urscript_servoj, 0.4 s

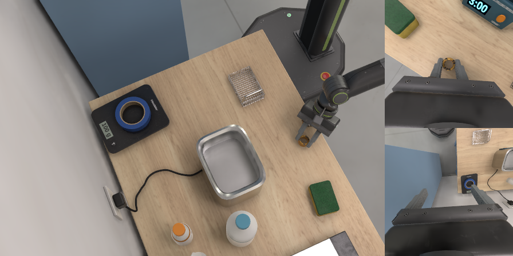R joints 119 -6 6 26 -116 32, 611 72 522, 0 0 -100, 0 100 0, 110. L joints -27 62 106 -148 47 50, 355 576 32, 47 26 -84, 48 -88 0, 30. Torso joints 860. Camera 776 901 1480, -8 -33 -94, -92 40 -6
servoj([2.0736, -0.1105, 0.0989, 0.4551, -2.0170, 0.5514]) # right
rq_move(0) # right
servoj([-0.4777, 1.0770, 1.8479, -2.5901, 0.8186, 0.8710]) # left
rq_move(185) # left
set_torso([0.860])

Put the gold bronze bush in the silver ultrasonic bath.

servoj([-0.5686, 1.3133, 1.9609, -2.5418, 0.7881, 1.0861]) # left
rq_move(255) # left
